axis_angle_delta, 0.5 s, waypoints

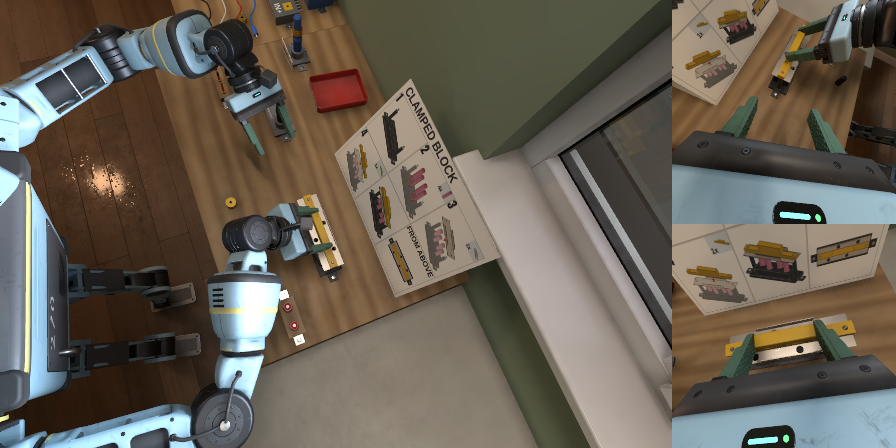R 613 60 102, 73 12 -67, 17 -99 1, 79. L 546 256 182, 28 -66 -69, -92 -39 1, 70. Base. Camera 517 -154 919, 16 26 -95, 97 -21 11

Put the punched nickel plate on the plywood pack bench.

right position: 0.2 -0.3 3.0; rotation: 0.58 -0.14 0.80 0.3; gripper: 6.9
left position: 0.0 0.0 0.0; rotation: -0.53 -0.50 -0.69 0.8
base: 0.0 0.0 0.0
